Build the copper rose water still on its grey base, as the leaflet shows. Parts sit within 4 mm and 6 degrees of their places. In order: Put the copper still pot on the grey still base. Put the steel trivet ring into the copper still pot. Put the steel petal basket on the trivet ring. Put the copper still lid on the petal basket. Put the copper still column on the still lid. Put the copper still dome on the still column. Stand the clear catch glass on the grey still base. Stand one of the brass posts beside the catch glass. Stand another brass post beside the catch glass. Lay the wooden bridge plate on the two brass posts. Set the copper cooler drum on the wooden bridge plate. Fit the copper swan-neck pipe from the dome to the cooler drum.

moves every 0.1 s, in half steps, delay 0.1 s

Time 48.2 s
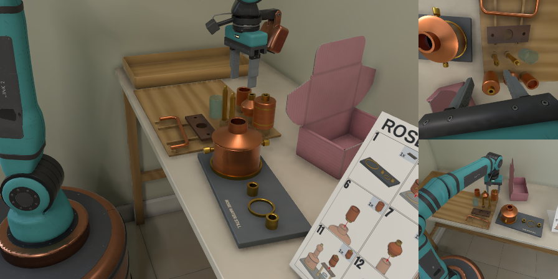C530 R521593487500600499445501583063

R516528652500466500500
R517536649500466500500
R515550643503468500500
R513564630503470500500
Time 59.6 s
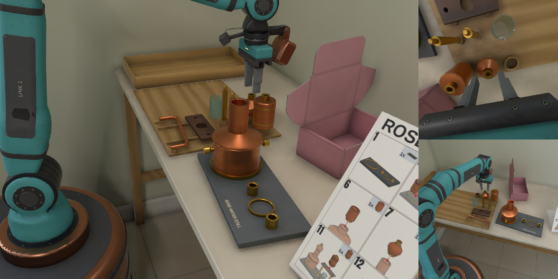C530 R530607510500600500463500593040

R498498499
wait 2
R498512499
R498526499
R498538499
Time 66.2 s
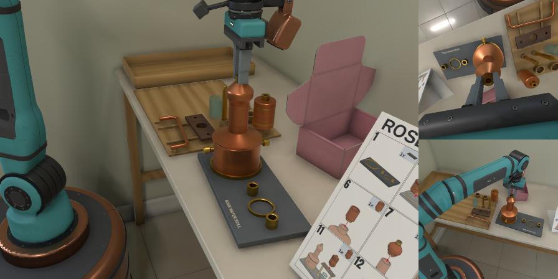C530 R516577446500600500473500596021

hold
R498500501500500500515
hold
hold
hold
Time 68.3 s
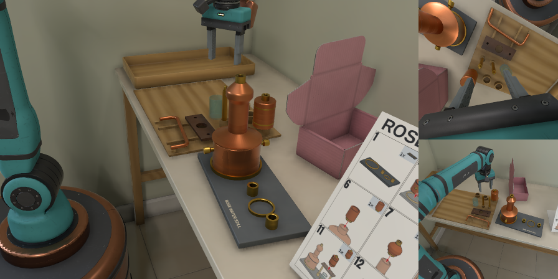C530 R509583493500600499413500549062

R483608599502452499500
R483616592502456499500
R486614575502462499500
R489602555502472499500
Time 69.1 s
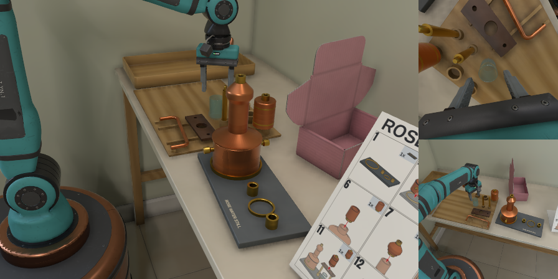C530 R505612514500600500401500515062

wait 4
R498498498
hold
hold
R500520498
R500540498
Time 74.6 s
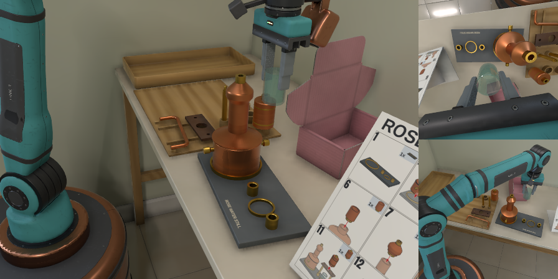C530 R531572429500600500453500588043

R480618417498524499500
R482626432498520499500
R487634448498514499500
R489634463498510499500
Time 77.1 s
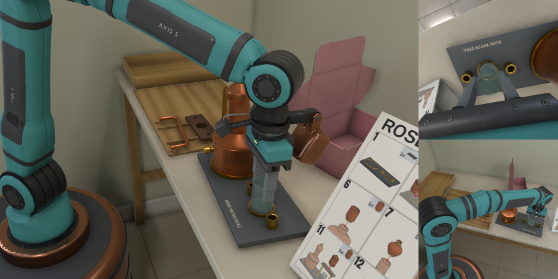C530 R527620407500600500473500596043

hold
hold
R498500499500500500515
hold
hold
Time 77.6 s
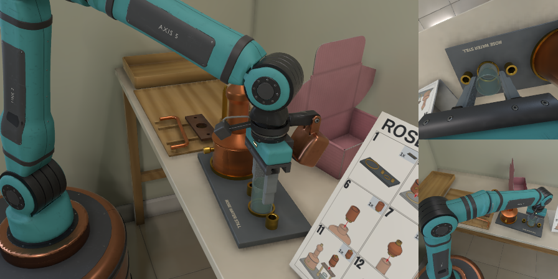C530 R527621407500600500473500596055

R498496501
R498482501
R499456502
R499420504
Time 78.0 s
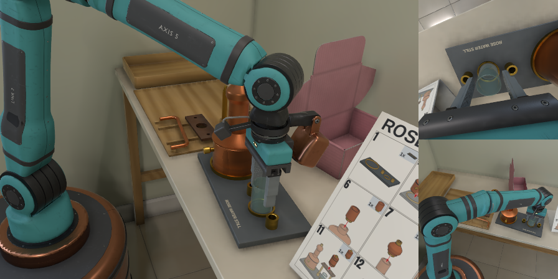C530 R527620407500600500473500596058

R496388505
R495366509
R493354517
R492350529
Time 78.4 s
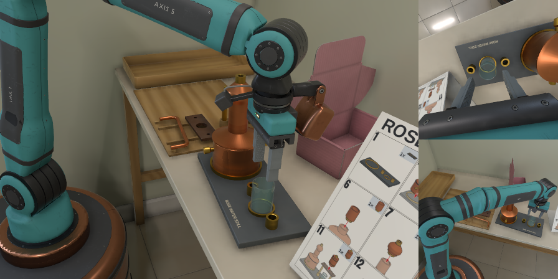C530 R527604408500600500473500596058

R490352545500498500500
R487360561500498500474
R484370581500496500500
R480384598
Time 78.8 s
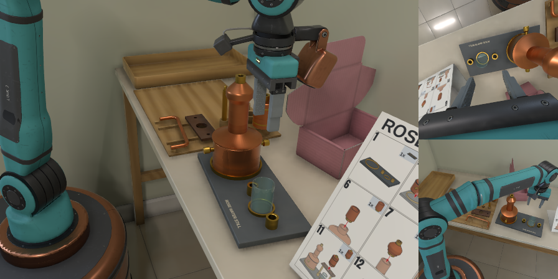C530 R526581414500600500473500596046

R477404616500496500500
R474428630500496500500
R473450640500496500500
R471474648502496501500
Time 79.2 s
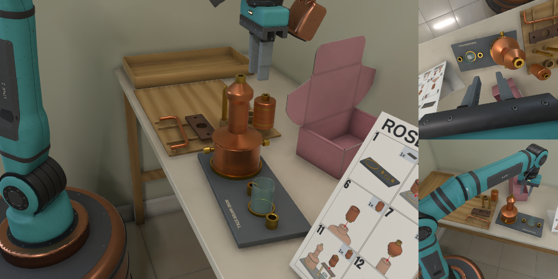C530 R523567432500600499470501596032

R472496650502494501500
R471516650
R471530648502494501500
R471544644
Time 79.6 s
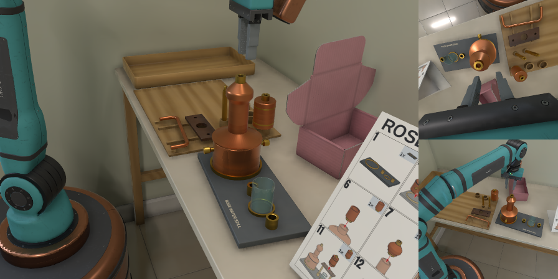C530 R519566453500600499468500595032

R473556641500496500500
R473568637500496500500
R475578631501496498500
R474588625503496499500
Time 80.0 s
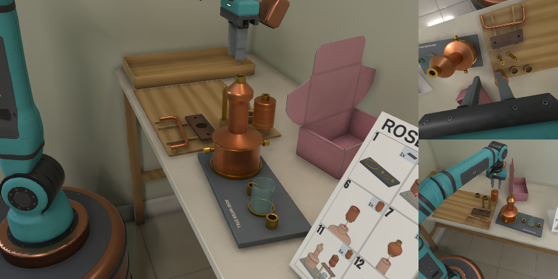C530 R515573475499600499466501594032

R476598617503496499500
R480600599
R485592573
R491570546502498501500
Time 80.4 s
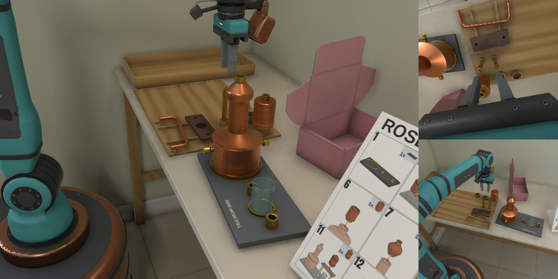C530 R512590495500600499464501593032

R495542524
hold
hold
hold
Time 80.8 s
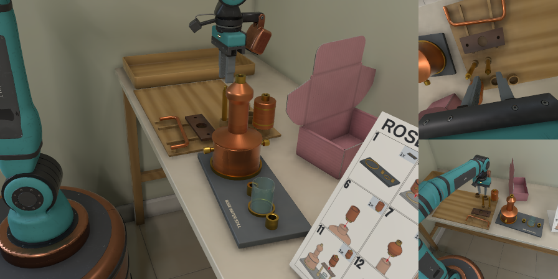C530 R511597499499600500463500593032

hold
hold
R498498499
hold
R497500497
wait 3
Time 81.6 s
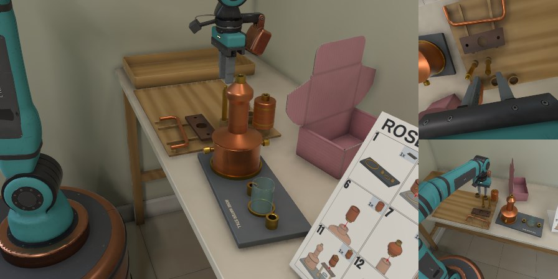C530 R511597499499600500463500593032

hold
R498520499
R498544499501500498500
R498566499
R497574501
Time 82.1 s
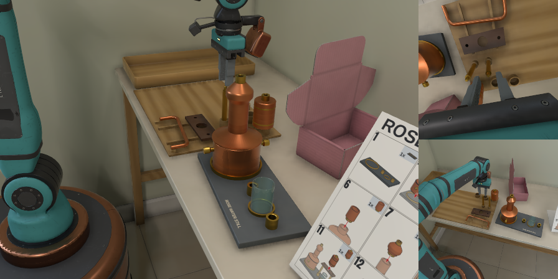C530 R511600499499600500463500593032

R497572501
R497564501
R498544499
hold
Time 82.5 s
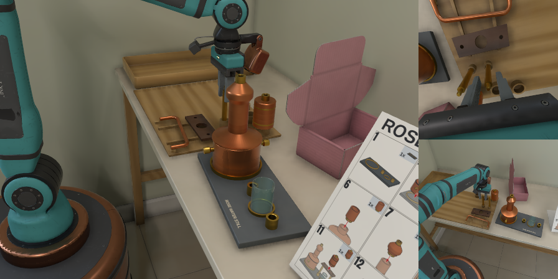C530 R511612499500600500463500593032

hold
R498500499498500499468
hold
hold
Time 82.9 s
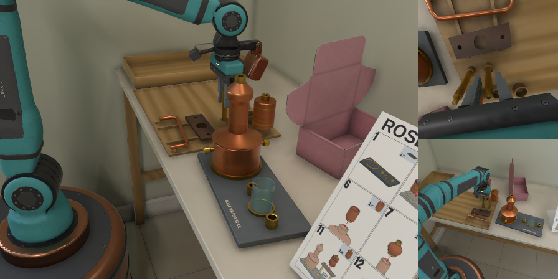C530 R511615499500600500463500593018

hold
R498494499
R498474499
R498452499
R497434501
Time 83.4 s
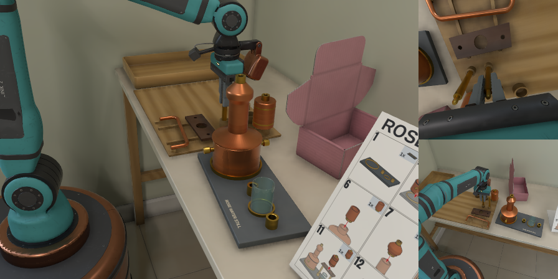C530 R511615499500600500463500593013

R497432501
R497450501
R498470499
hold
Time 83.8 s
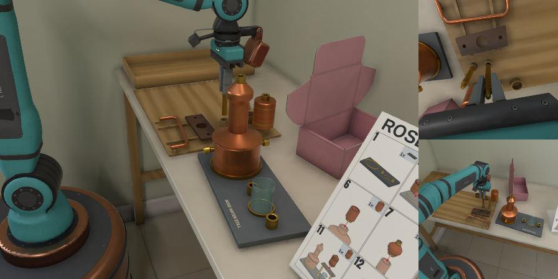C530 R511606499500600500463500593013

hold
hold
hold
R500468500
R501436496
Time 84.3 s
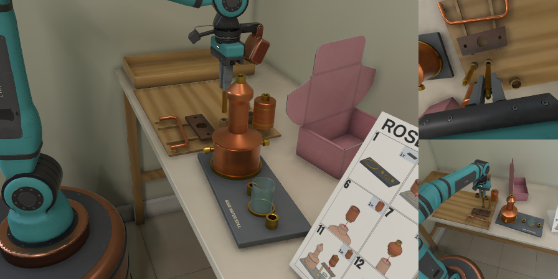C530 R511604499500600500463500593013

R506396491
R511374483
R521364469500502500500
R532366457
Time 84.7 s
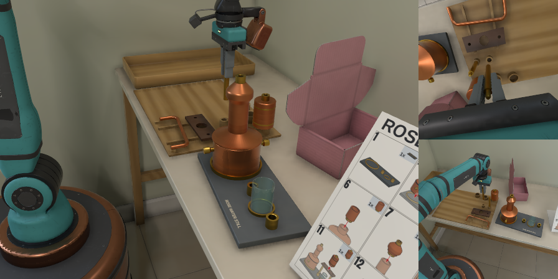C530 R512591498500600500463500593013

R547378437500504500500
R559396420
R566422401500504500500
R568446387500504500500
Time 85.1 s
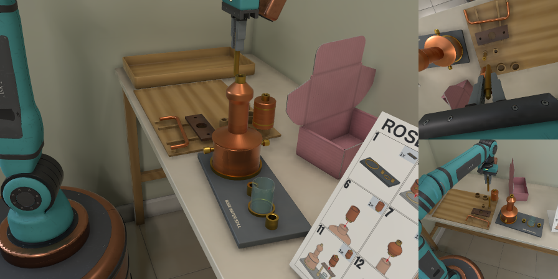C530 R517574491500600500464500593013

R564470375498506499500
R556490365498506499500
R542508360498506499500
R527522357
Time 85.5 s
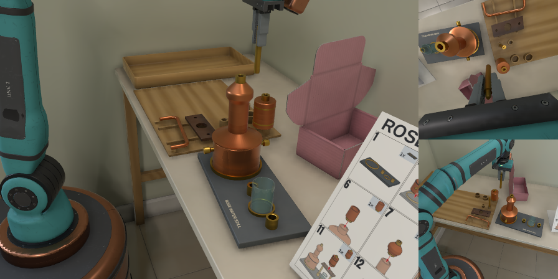C530 R529565471500600500467500594013

R508534359498504499500
R492544360498504499500
R479556365498506499500
R470566371
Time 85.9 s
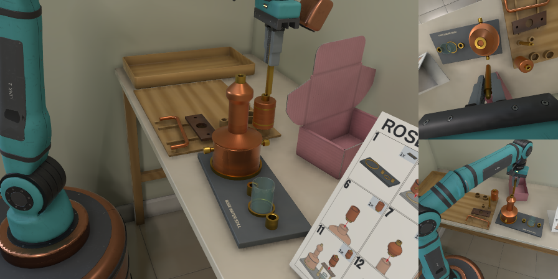C530 R532570449500600500470500595013

R464578382500504500500
R461592394500504500500
R464606412
R470616431
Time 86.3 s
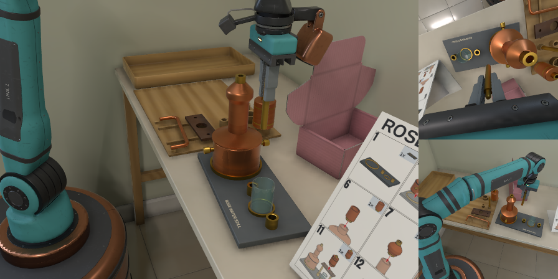C530 R528582429500600501472499596013

R480610455498502499500
R487594473
R493560490
hold
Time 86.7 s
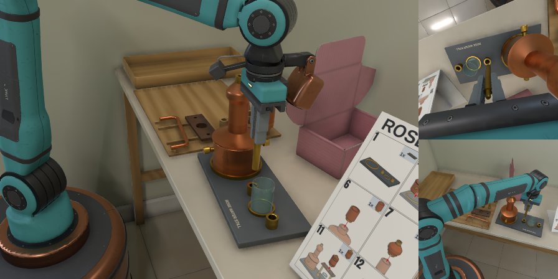C530 R524599420500600500473500596013

hold
hold
hold
hold
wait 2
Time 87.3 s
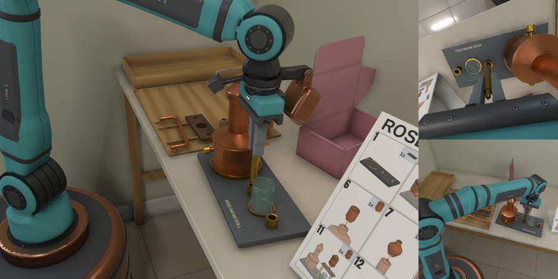C530 R524604419500600500473500596013

R497496503
hold
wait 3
R498508501
R498520501
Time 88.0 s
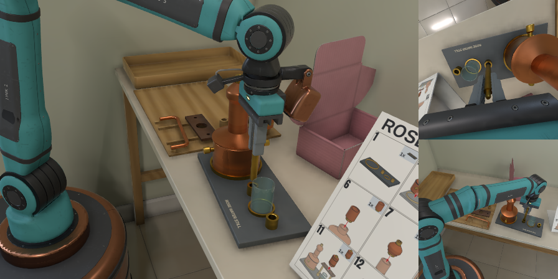C530 R524604420500600500473500596013

R498528501
R499528502
R499526502
R498524501
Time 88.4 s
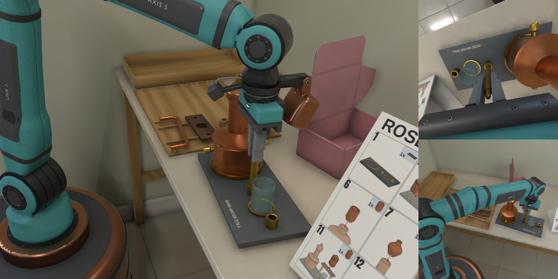C530 R524608420500600500473500596013

R498522501
R498520501
R498514501
hold
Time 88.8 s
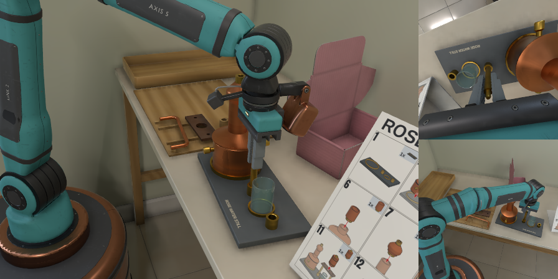C530 R524612420500600500473500596013

hold
hold
R498500499500500500515
hold
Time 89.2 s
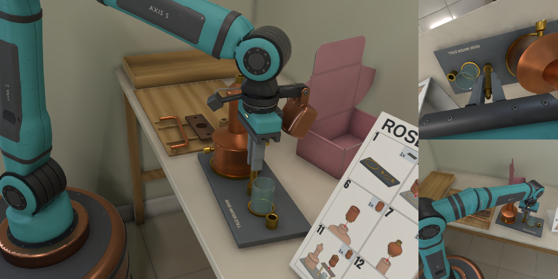C530 R524613420500600500473500596013

hold
hold
R498482501
R498458501
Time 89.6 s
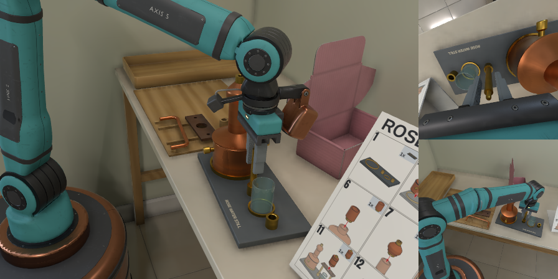C530 R524613419500600500473500596028

R497432503
R497416503
R499400504
R498386506
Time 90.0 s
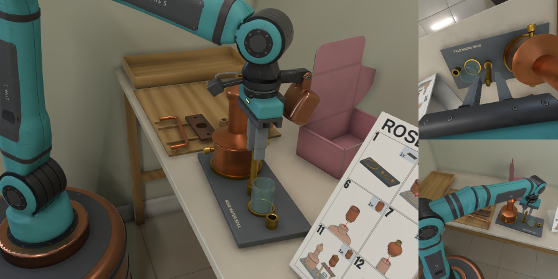C530 R524605420500600500473500596028

R496372513
R494366528
R492366545500498500500
R490374566500496500500
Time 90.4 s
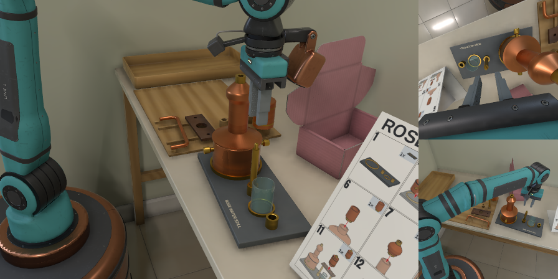C530 R524584422500600500473500596028

R486390587
R484410608500494500500
R481436624500494500504
R481462634500494500500
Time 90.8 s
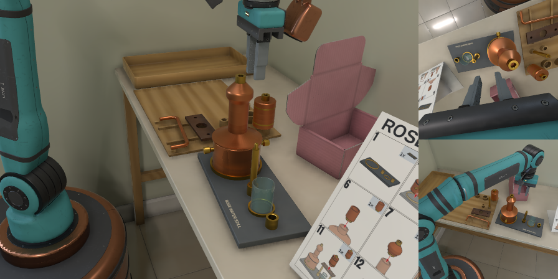C530 R522568435500600500471501596031

R480490638502494501500
R480512641502494501500
R481534637502494501500
R481552631500494500500
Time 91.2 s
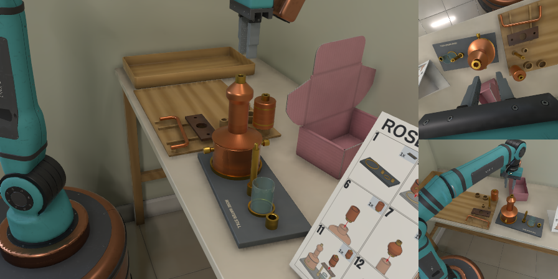C530 R519566457500600500468500595032

R481568622
R483582615503494499500
R484596603
R486608589503496499500
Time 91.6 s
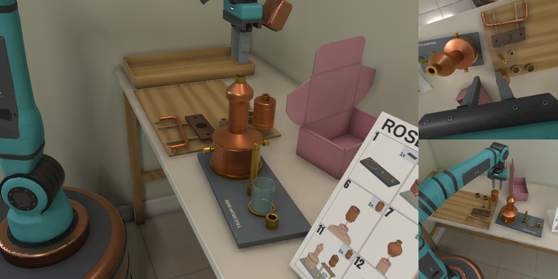C530 R517577476500600499465501594032

R488606570
R492596548500498500500
R494570528
R496542511
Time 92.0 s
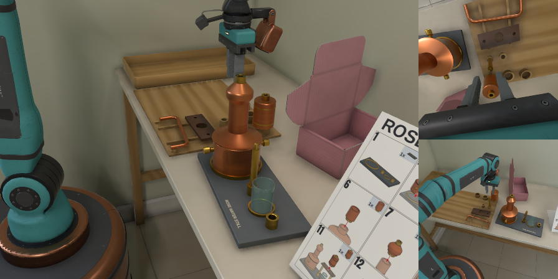C530 R516593487500600500464500593032

hold
hold
hold
hold
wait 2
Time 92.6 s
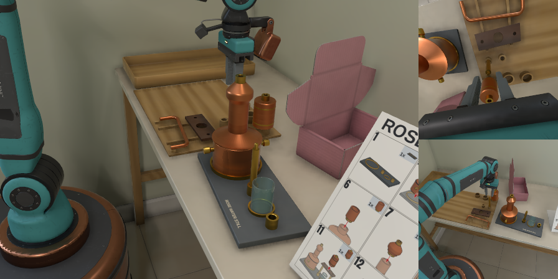C530 R515597488500600500463500593032

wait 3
R498522499
R498544499
R498566499
R498574499
R498572499
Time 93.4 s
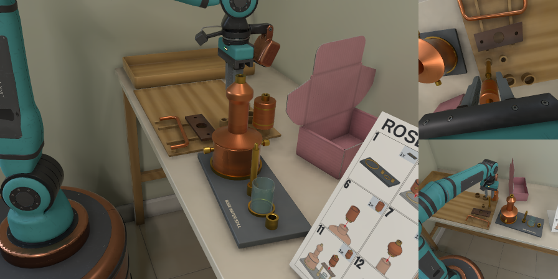C530 R515603487500600500463500593032

R498566499
R498546499
hold
hold
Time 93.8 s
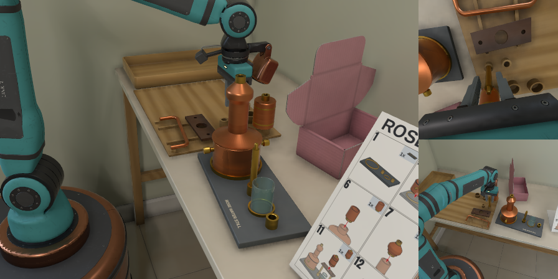C530 R515613487500600500463500593032

R497500501501500498468
hold
hold
hold
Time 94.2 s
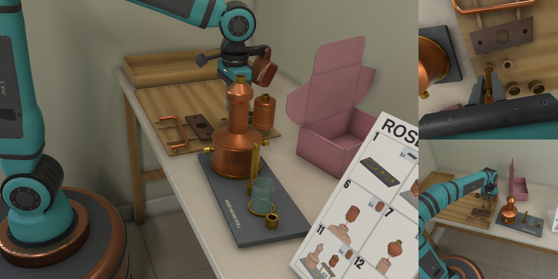C530 R515615487500600500463500593014

R500494500
R500474500
R498452499
R498434499
R497432501500500500500
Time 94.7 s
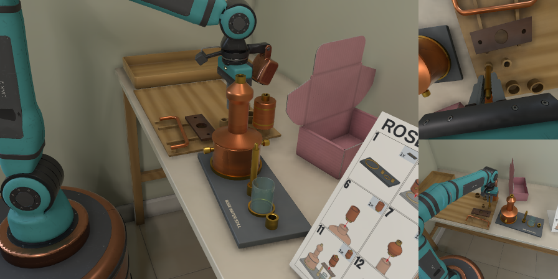C530 R515613487500600500463500593013

R497450501
R497470501
hold
hold
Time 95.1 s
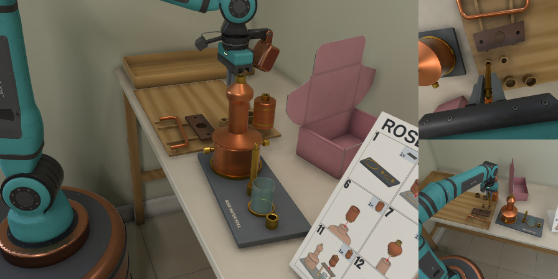C530 R515604487500600500463500593013

hold
hold
R501468496
R506438490
R517406472500498500500
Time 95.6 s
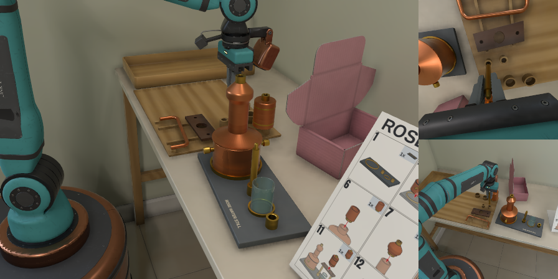C530 R515603487500600500463500593013

R530390456
R544390433500496500500
R554398418500496500500
R562412402500496500500
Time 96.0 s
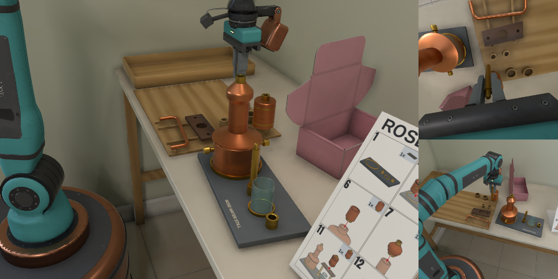C530 R519590483500600500463500593013

R564424392498494499500
R562440383498494499500
R560454376498494499500
R552470368500494500500
